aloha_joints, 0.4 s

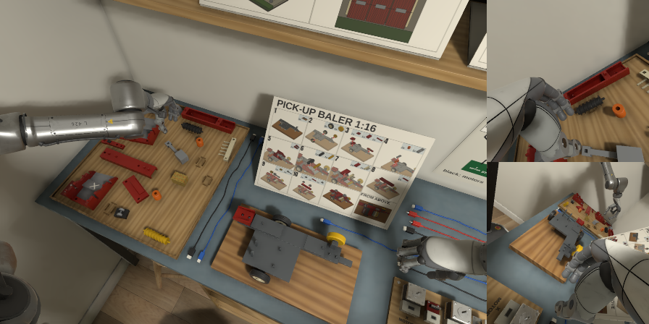R joints 53 55 -45 89 108 -81 -65, 632 -249 149, 0 1 -100, -23 97 1, 40, tips 14 23 134, 25 79 135, 6 79 135, -11 79 131. L joints 31 84 -52 103 47 -49 67, 614 558 112, -4 -2 -100, -93 -37 4, 41, tips 14 -22 134, 25 -79 135, 7 -80 135, -11 -43 71. Torso joints 806. Base. Camera 274 -42 852, 42 35 -84, 61 -79 -2
[0.537, 1.458, -0.907, 1.795, 0.824, -0.861, 1.165, 0.40, 0.014, -0.022, 0.134, 0.025, -0.079, 0.135, 0.007, -0.080, 0.135, -0.011, -0.043, 0.071, 0.933, 0.958, -0.777, 1.560, 1.881, -1.419, -1.140, 0.38, 0.014, 0.023, 0.134, 0.025, 0.079, 0.135, 0.006, 0.079, 0.135, -0.011, 0.079, 0.131, 0.806, 0.000, 0.000, 0.000]

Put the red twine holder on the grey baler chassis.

[0.590, 1.428, -0.951, 1.478, 0.998, -0.699, 0.915, 0.40, 0.014, -0.022, 0.134, 0.026, -0.079, 0.135, 0.007, -0.080, 0.135, -0.011, -0.043, 0.071, 0.935, 0.959, -0.777, 1.561, 1.882, -1.421, -1.138, 0.38, 0.014, 0.023, 0.134, 0.025, 0.079, 0.135, 0.006, 0.079, 0.135, -0.011, 0.080, 0.131, 0.805, 0.000, 0.000, 0.000]
